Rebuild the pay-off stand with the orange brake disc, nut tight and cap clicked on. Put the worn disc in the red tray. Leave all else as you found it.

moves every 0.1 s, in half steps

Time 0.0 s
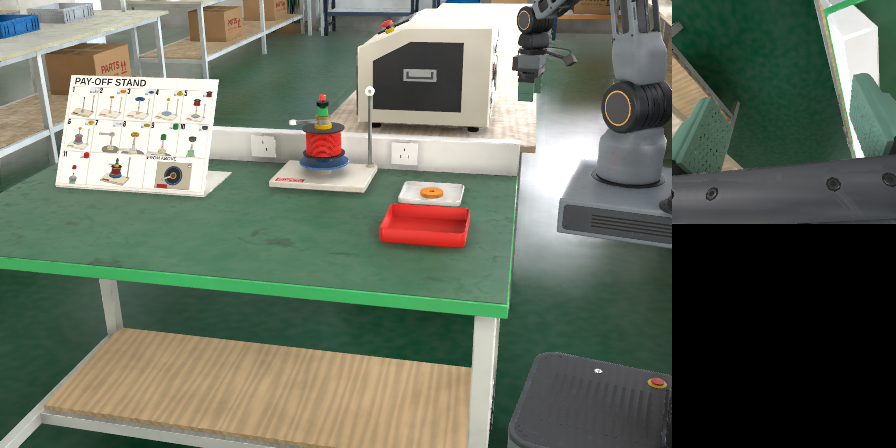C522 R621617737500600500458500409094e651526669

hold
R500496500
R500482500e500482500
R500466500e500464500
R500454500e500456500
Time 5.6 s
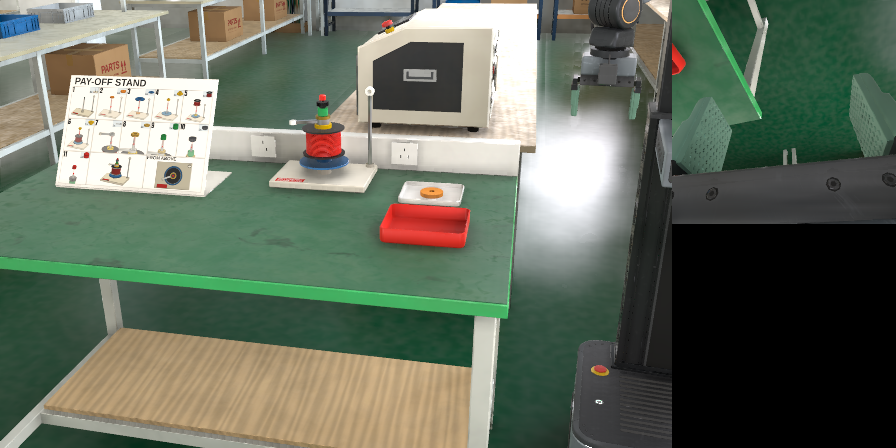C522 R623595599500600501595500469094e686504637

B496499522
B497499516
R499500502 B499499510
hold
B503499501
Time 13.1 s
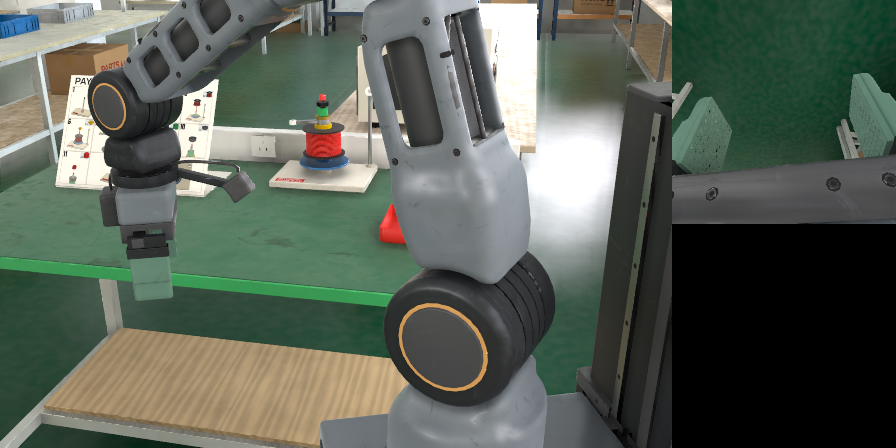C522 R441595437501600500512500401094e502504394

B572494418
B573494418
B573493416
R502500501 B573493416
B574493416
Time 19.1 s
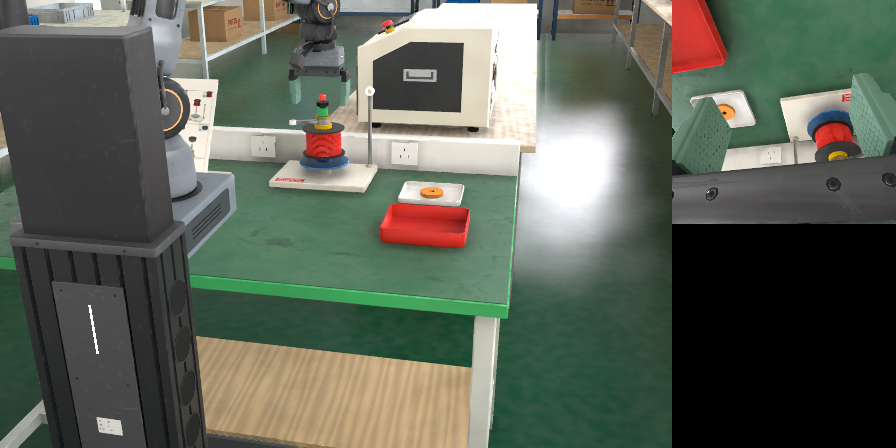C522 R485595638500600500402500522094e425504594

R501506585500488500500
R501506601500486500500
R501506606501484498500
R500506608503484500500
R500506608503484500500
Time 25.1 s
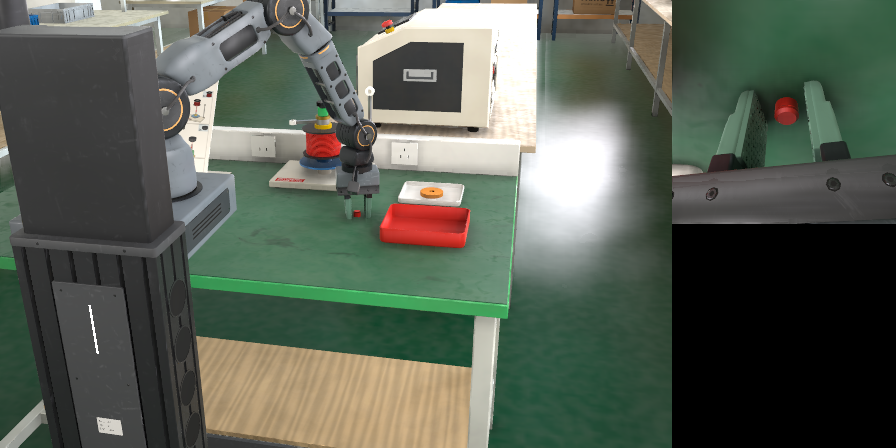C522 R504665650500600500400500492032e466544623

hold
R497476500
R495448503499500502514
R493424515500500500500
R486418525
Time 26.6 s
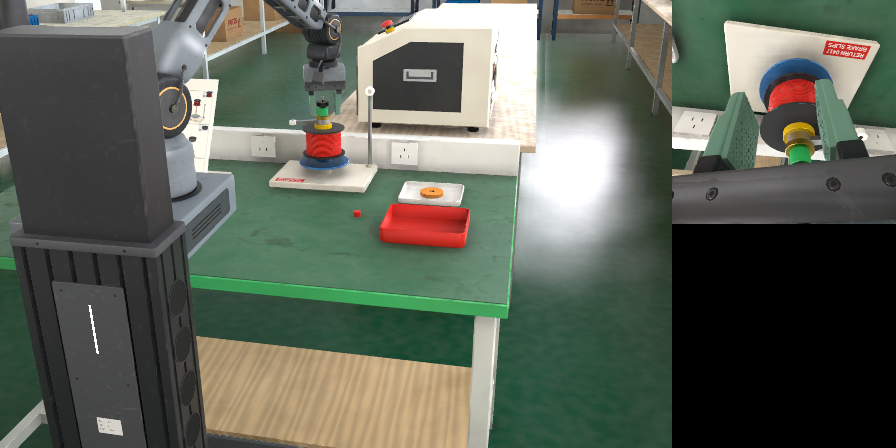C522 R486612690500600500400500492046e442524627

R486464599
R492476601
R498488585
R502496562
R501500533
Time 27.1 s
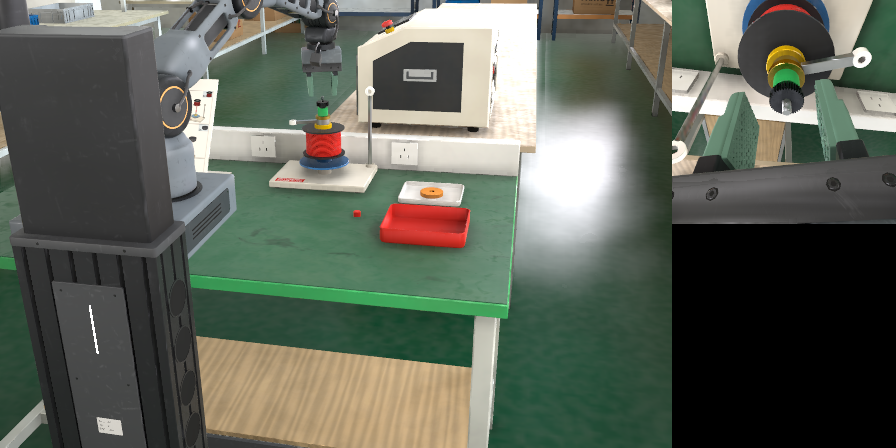C522 R485607712500600500400500492046e443538640

hold
R500500500
hold
R502502501
R499516507
R500530513
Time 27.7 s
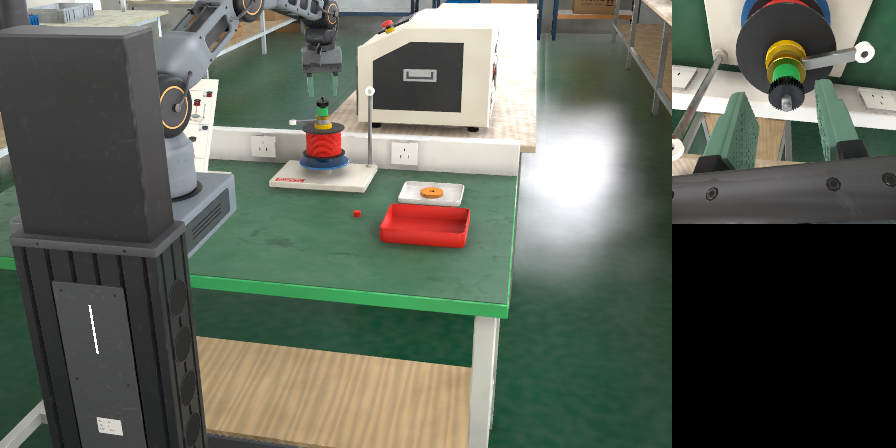C522 R485608713500600500400500492046e443540641

R500536513
R499534507500500500476
R499522502
R500508500
hold
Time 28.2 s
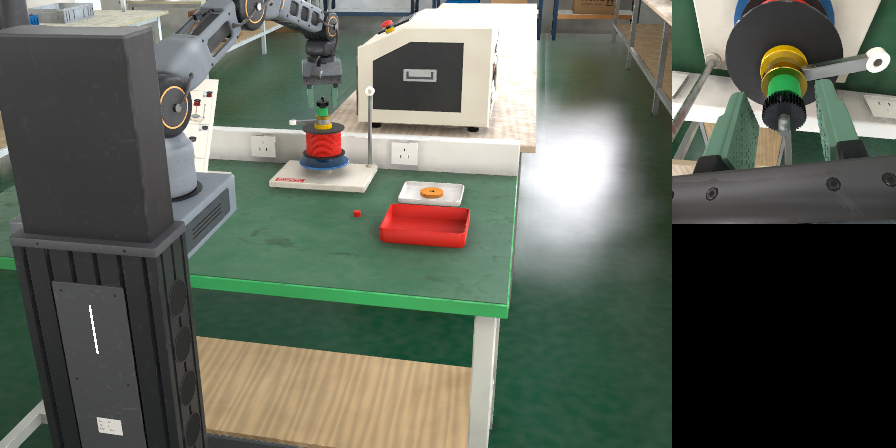C522 R484615715500600500400500492044e444544643

hold
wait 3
R500500500500500500493
hold
hold
R500500500500454500500
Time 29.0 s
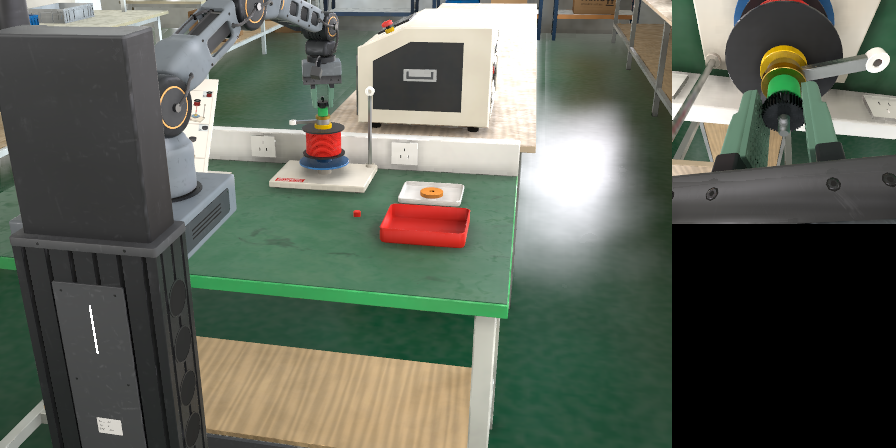C522 R484615715500600500401500488028e444544643

R500500500500406500500
R500500500500390500500
R500500500500396500510
R500500500500436500504
R504502498500478500500
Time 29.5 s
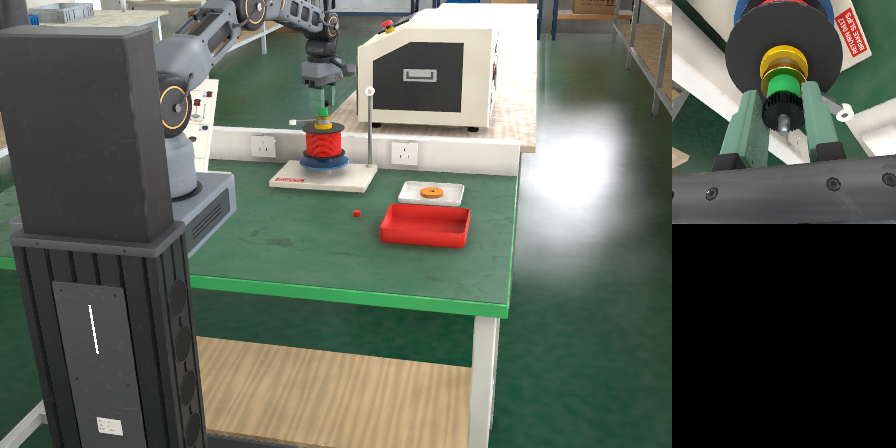C522 R484615715499600500439500421033e444544643

R523502488
R538500480
R524498478
R498498487501500498500
R456500520
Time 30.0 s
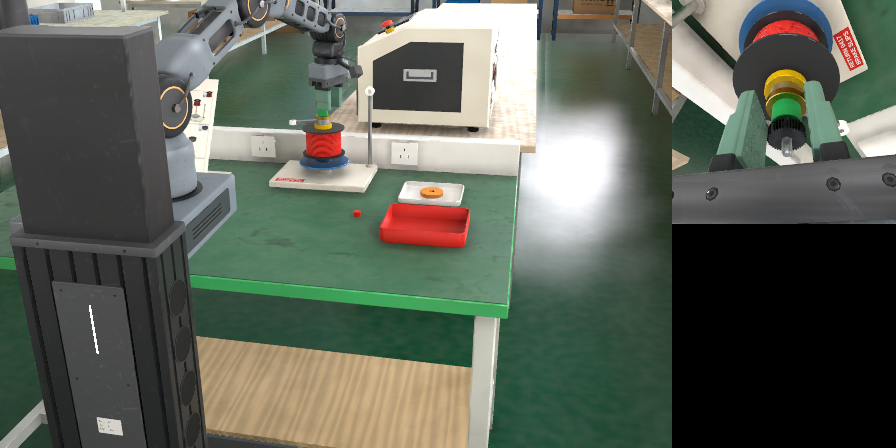C522 R488615711500600500439500421033e446543641

R431500549
R448500545
R490500521
R541500483
R570500452500500500500
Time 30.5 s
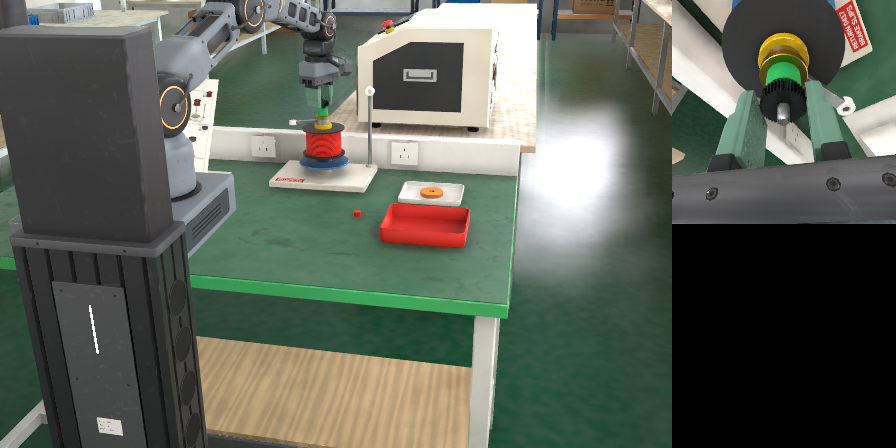C522 R484615715500600500439499421033e443546645

R553500456
R510500479
R457500519
R430500548
R449500544
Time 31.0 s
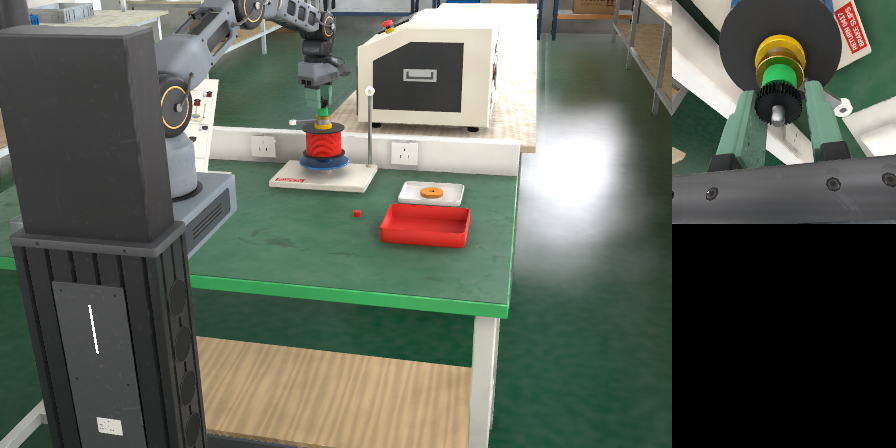C522 R481615717500600500439500421032e443544644

R492500522
R541500483
R570502452
R553502456
R510500479
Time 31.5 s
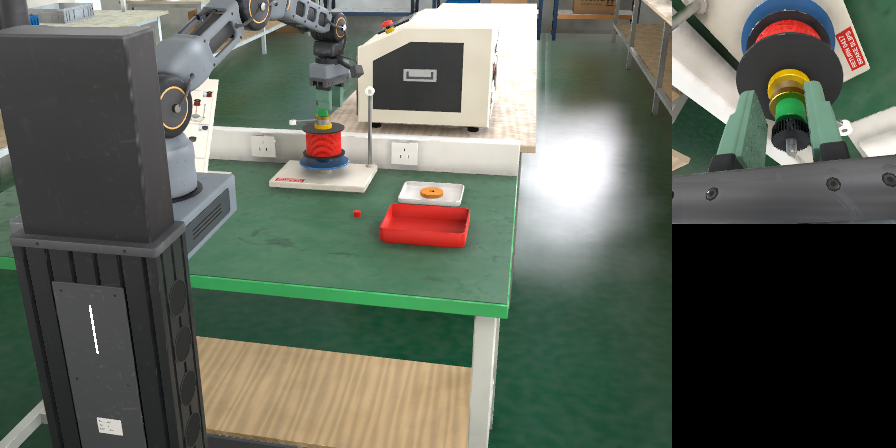C522 R489616711499600500439500421032e446544642

R457500519
R431498546
R449500544
R492500522
R541500483
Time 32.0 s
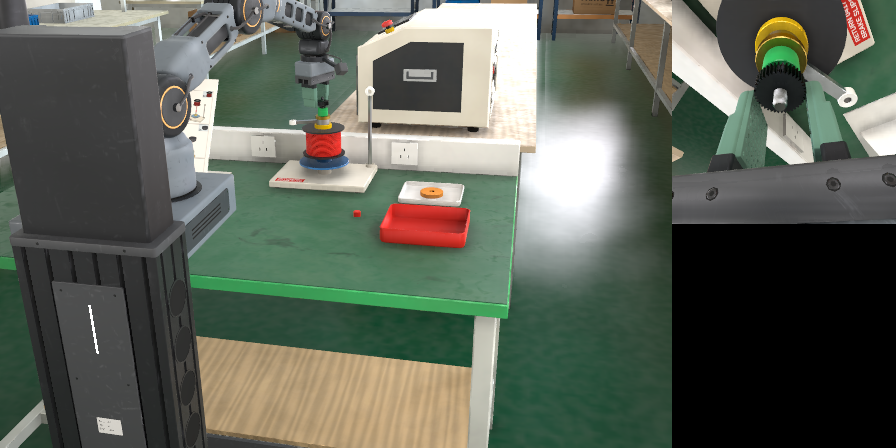C522 R481615718500600499439499420033e442546645

R570500452
R553500456
R510500479
R457500519
R431498546
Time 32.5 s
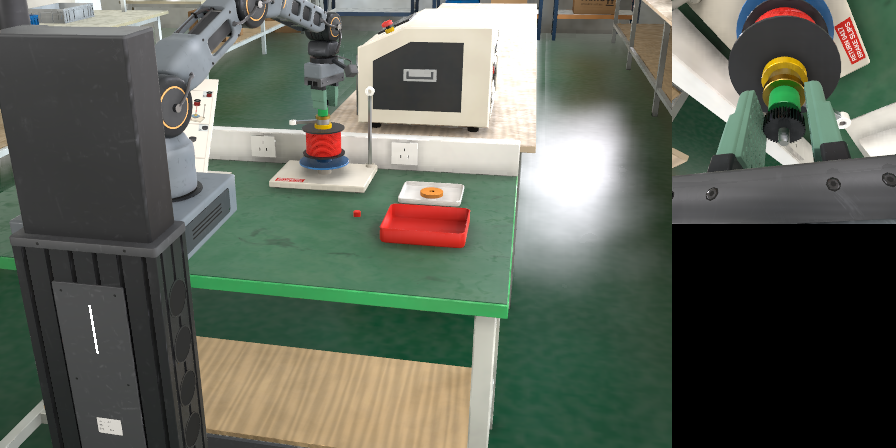C522 R484615714500600500439500421032e444543642

R451500542
R492500522
R541500483
R569500454
R553500456
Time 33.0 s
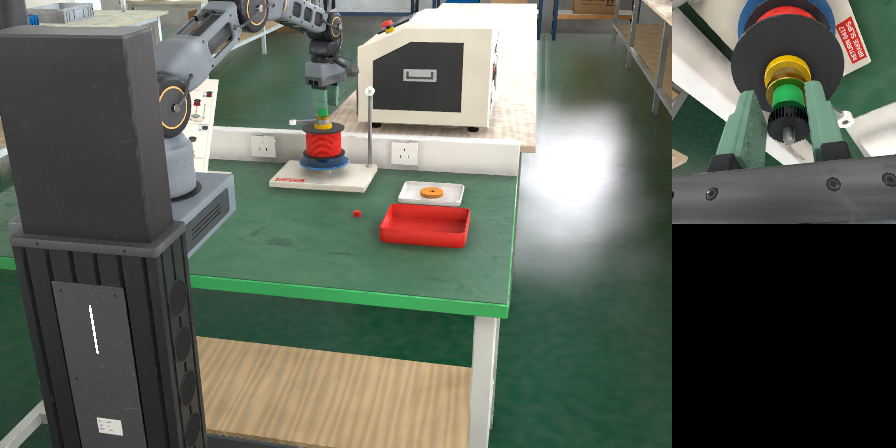C522 R488615712500600500439500421032e445545643

R511500478
R459500517
R430500548
R449500544
R492500522
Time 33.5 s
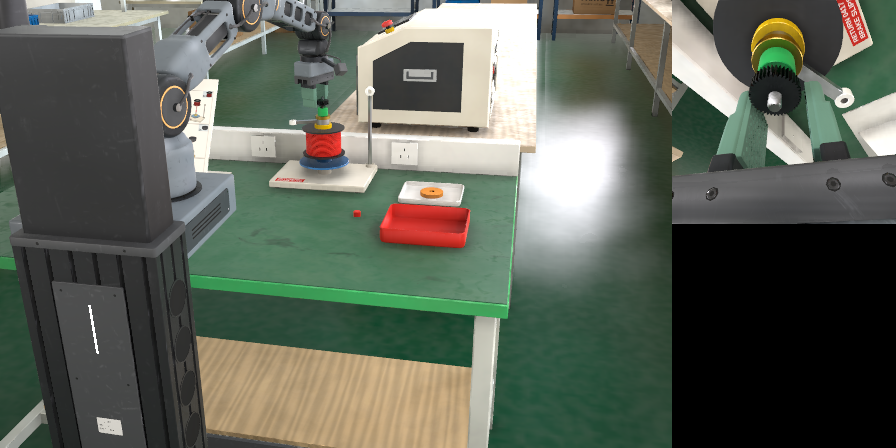C522 R480615719500600500439500420032e442545645

R541500483
R570500452
R555500455
R511500478
R457500519
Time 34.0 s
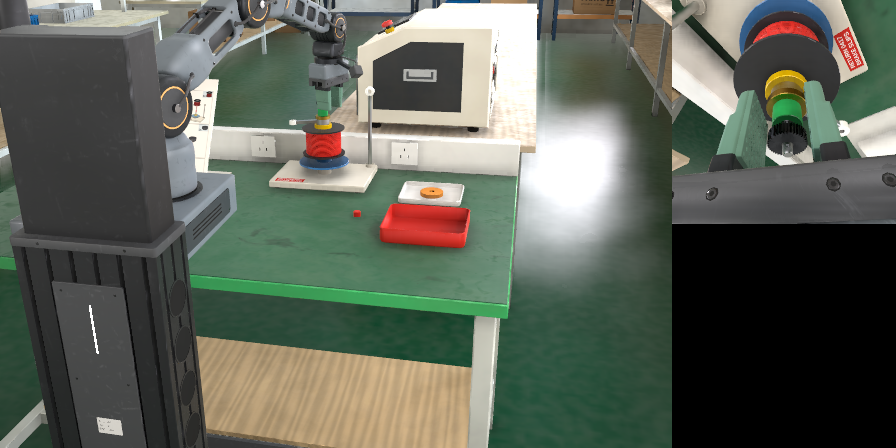C522 R488615711500600500439500421033e446543641

R430500548
R449502544
R490500521
R541500483
R570500452
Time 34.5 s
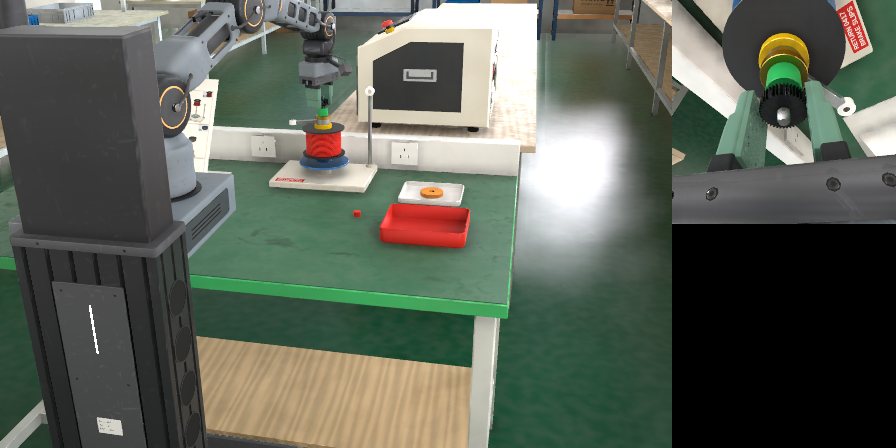C522 R485615715500600500439500421033e443546645

R553500456
R510500479
R455500519
R430498548
R454502542
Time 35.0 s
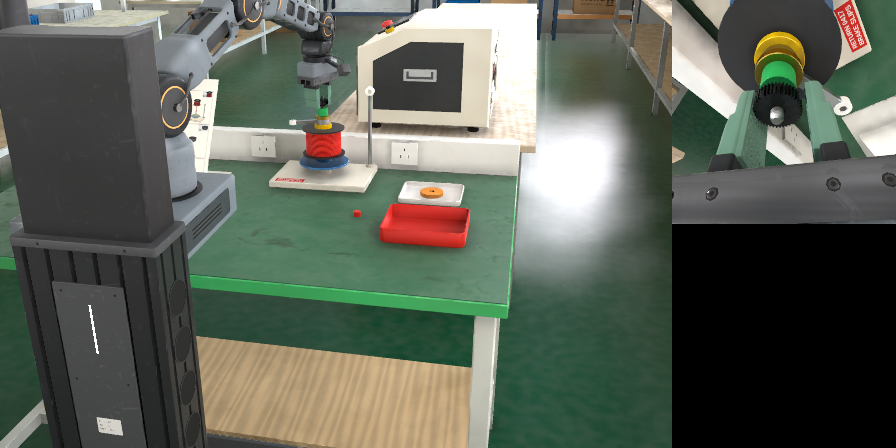C522 R480615718500600500439500420032e443544644

R494500519
R544500480
R570500452
R549500458
R506502481
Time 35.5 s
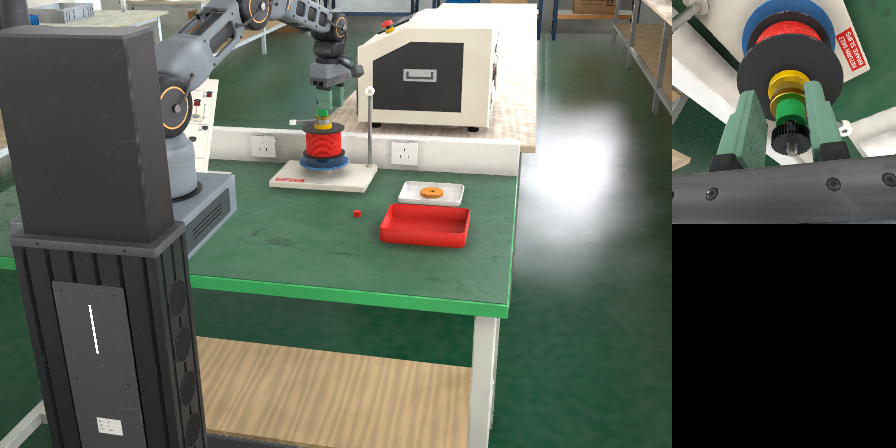C522 R489615711500600500439500421032e446544642

R456500520
R433498548
R454502542
R490500521
R522500493
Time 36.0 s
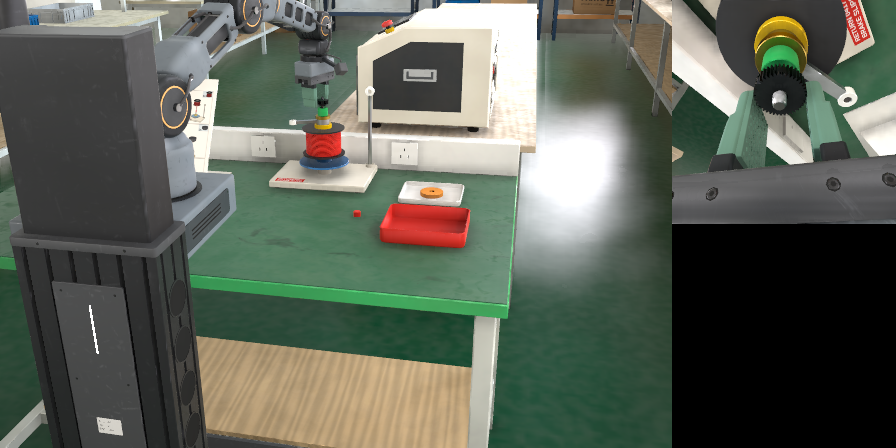C522 R481615719500600500439500420033e442546645

R532500472
R525500477
hold
hold
hold
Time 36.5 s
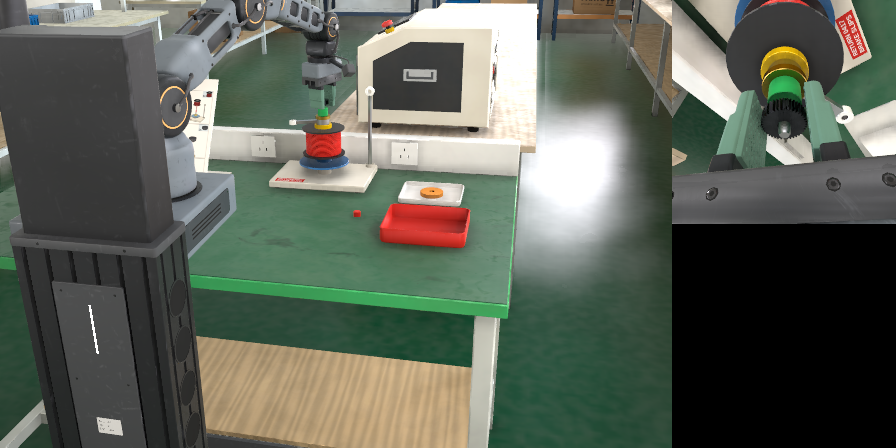C522 R485615715500600500439500421032e444544643

R500494500
R500492500500500500490
R500494500
hold
hold
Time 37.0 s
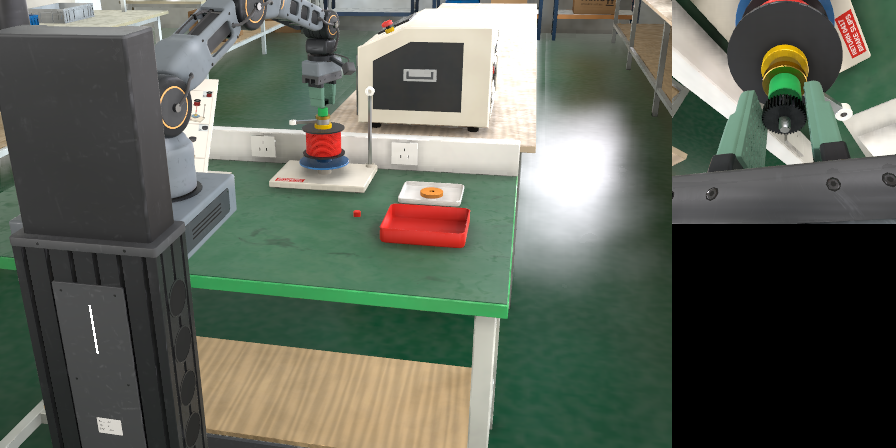C522 R485614715500600500439500421029e444544643

hold
hold
R500498500500492500500
R500498500500454500493
R500496500500412500500
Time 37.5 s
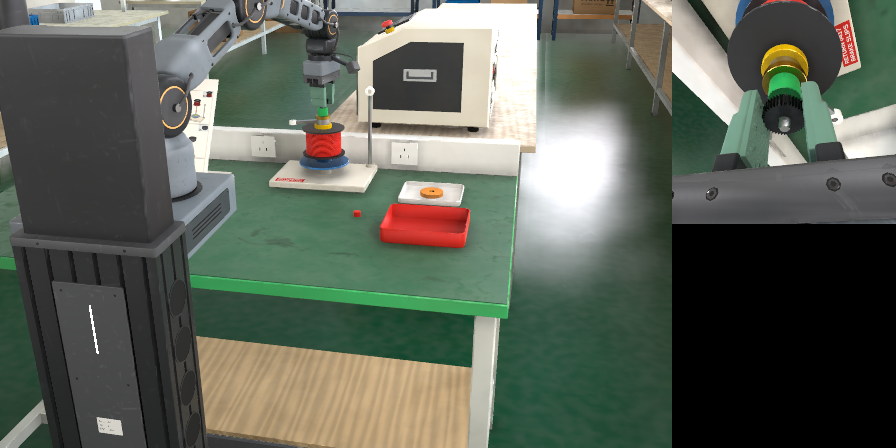C522 R485614715500600500460500408028e444544643

R500496500500394500504
R500498500501398498500
R500498500501436498500
R500498500500478500500
hold
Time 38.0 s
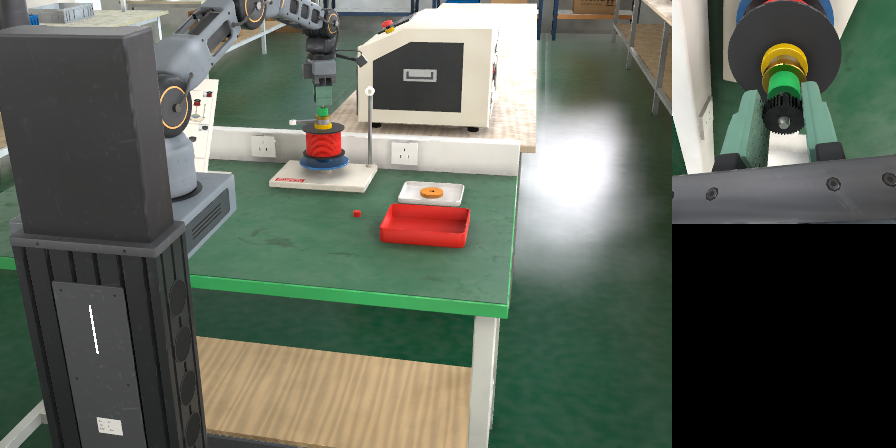C522 R485614715500600500519500402028e444544643

hold
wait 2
R500474500
R501450498
R509442492
R523456485
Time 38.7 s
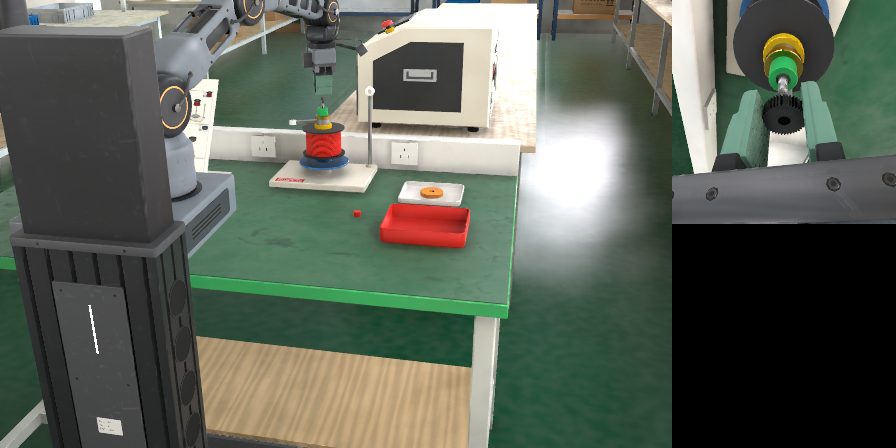C522 R485605714500600500518500402028e444541642

R546492471500502500500
R565530458500504500500
R572556453500508500500
R569570454498512499500
R560580454498516499500
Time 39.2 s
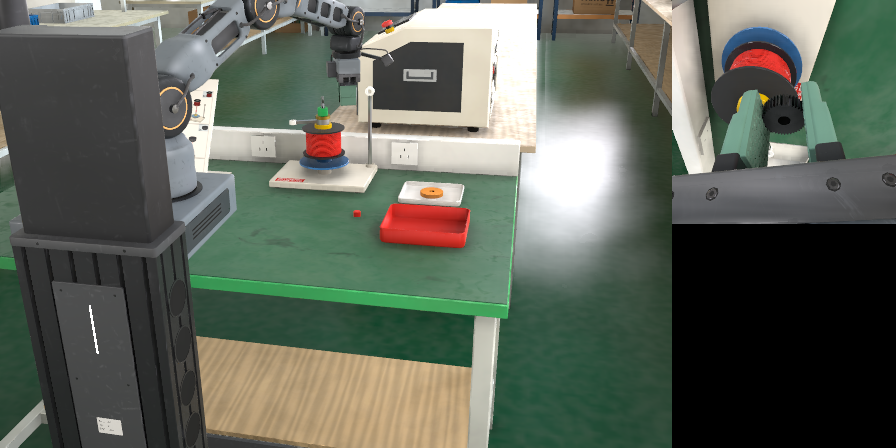C522 R502614704500600500512500401028e452544638

R555586457500522500500
R548590459500526500500
R544592461501526498500
R541594461501528498500
R540594463500528500500
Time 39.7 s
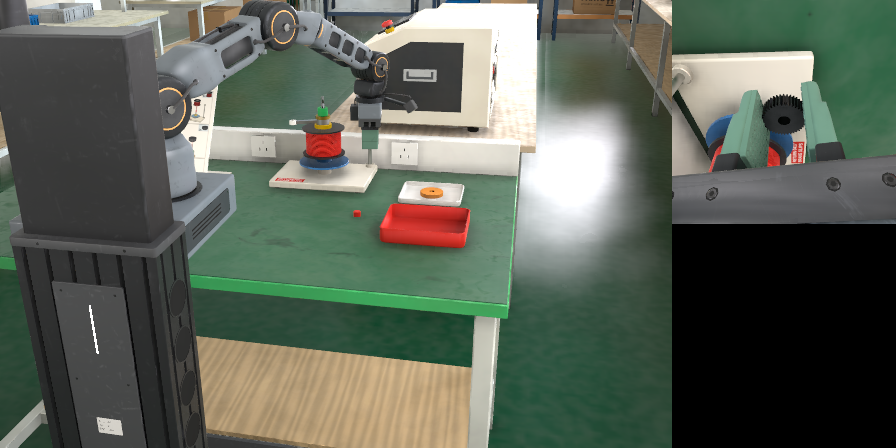C522 R515639692500600500489500401028e461555636

R536594467500524500500
R528590474500520500500
R517576483501512498500
R508560494
R503540500498502499500
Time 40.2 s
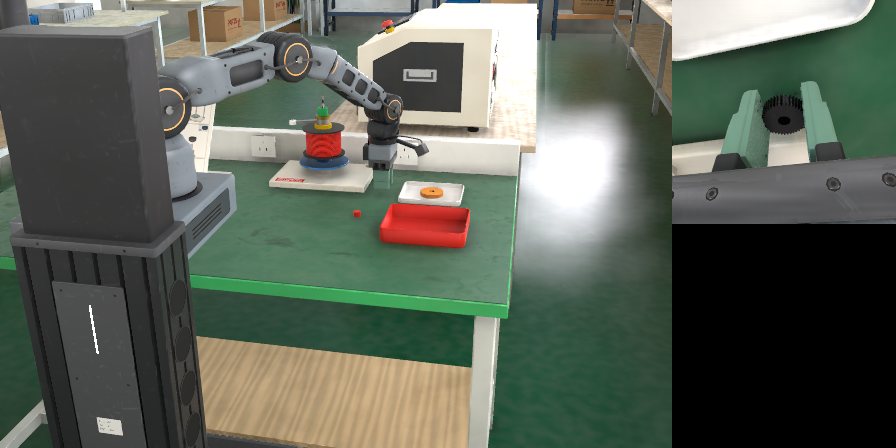C522 R521661686500600500474500403028e467570635

R500526500498502499518
R500512500500500500500
hold
R500500500
hold
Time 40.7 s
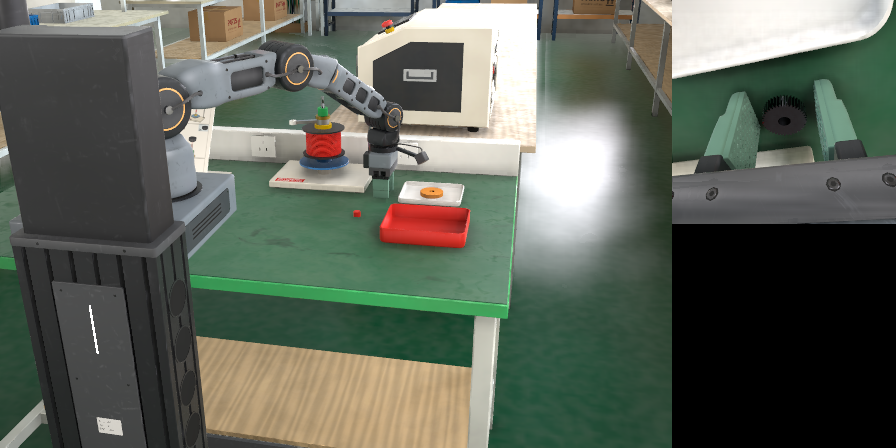C522 R521665686500600500474500404046e467574636

hold
hold
hold
R500474500
R499448502500500500508
R496428505
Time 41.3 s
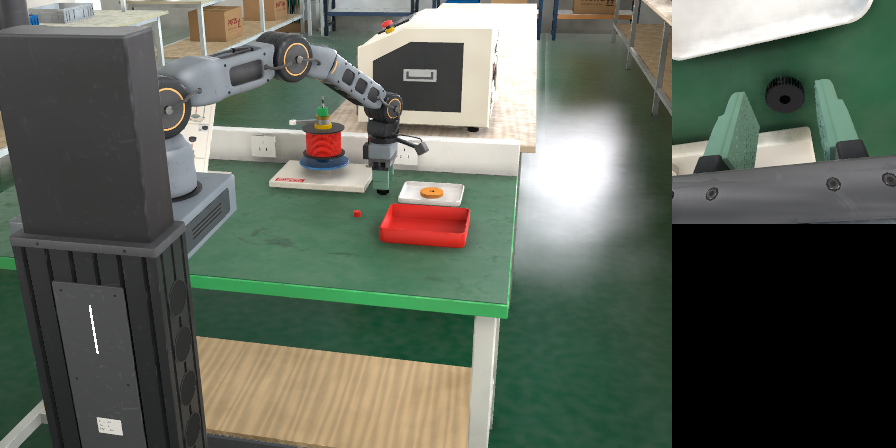C522 R521657687500600500474500404048e466569635

R491420511500498500500
R483412523500494500500
R477408533500492500500
R473408538500492500500
R473410538499494502500
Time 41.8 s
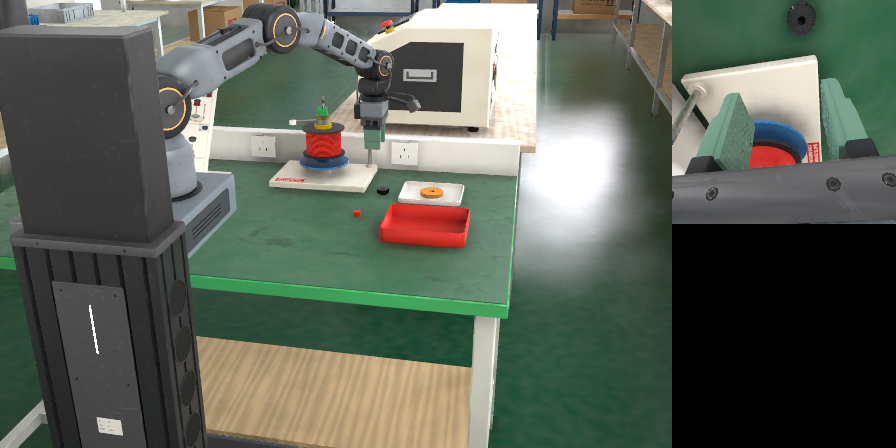C522 R516633694500600500479500402054e461555636

R469410539499494502500
R465414541500492500500
R454422545500492500500
R441434547500492500500
R429450550500490500500
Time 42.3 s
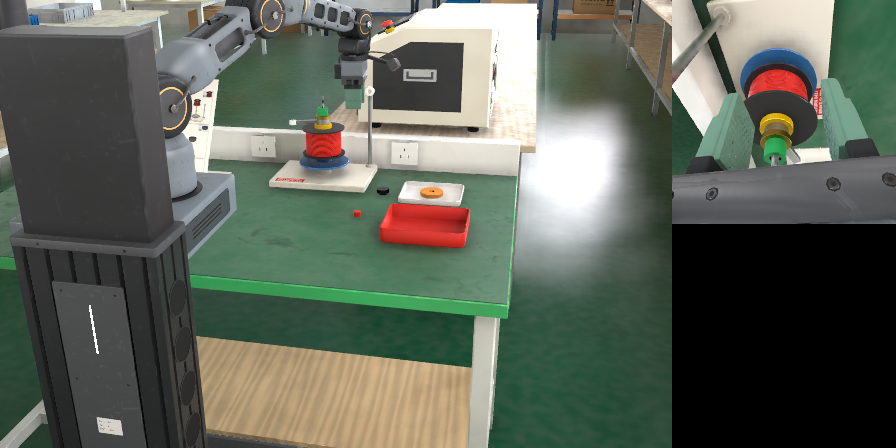C522 R503611706501600500486500401054e453548639

R424466548502492501500
R434482541500494503500
R450492528499496502500
R473498513
R492500503
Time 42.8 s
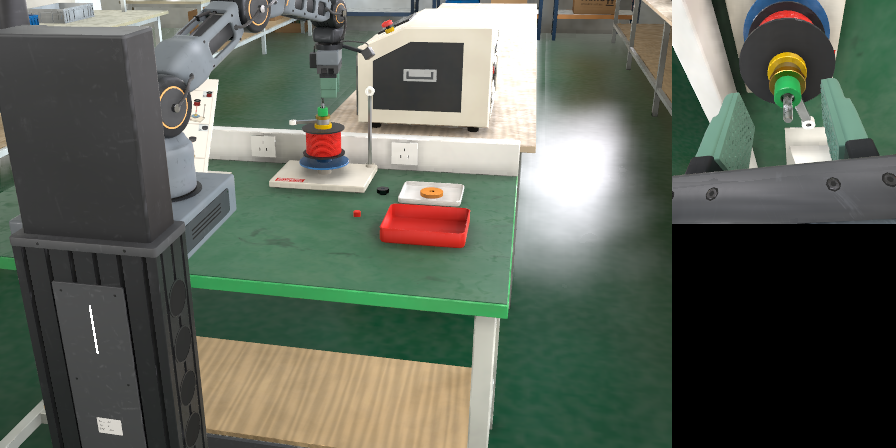C522 R489608714500600500490500400054e446545643

hold
hold
R492518501
R483536501
R479548503
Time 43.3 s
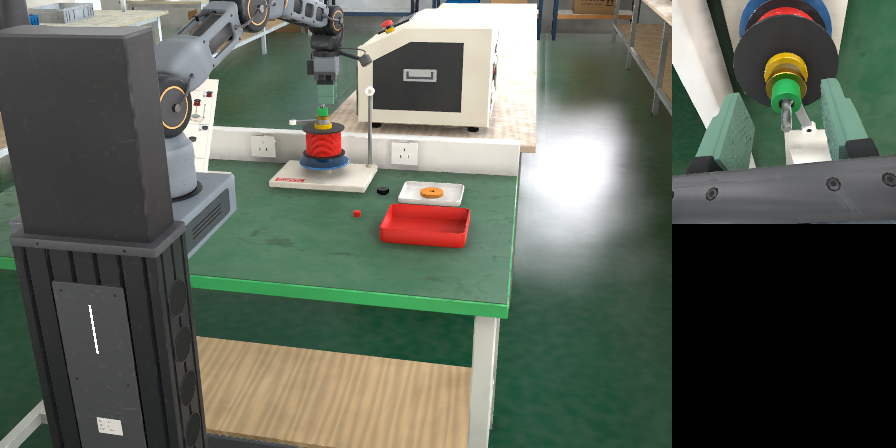C522 R487613715500600500490500400054e445545643

R482550503
R487544502
R493534502500498500476
R497520500
R498510499
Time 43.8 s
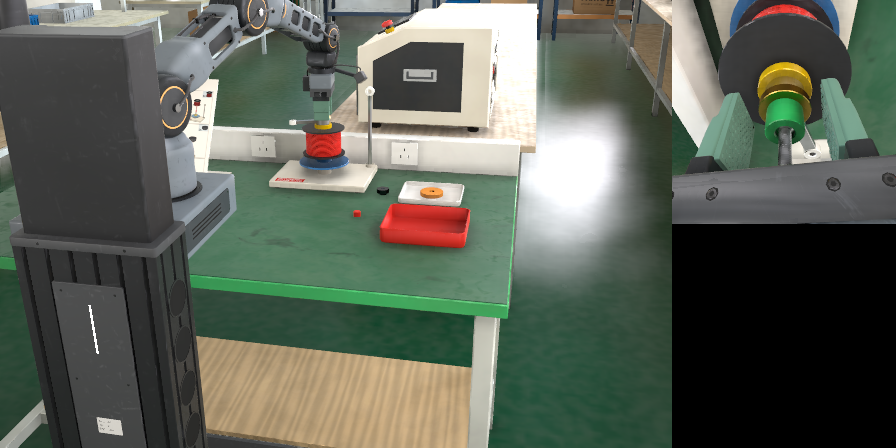C522 R485622715500600500491500400050e445547645

hold
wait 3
R500500500500500500492
hold
hold
R500484500
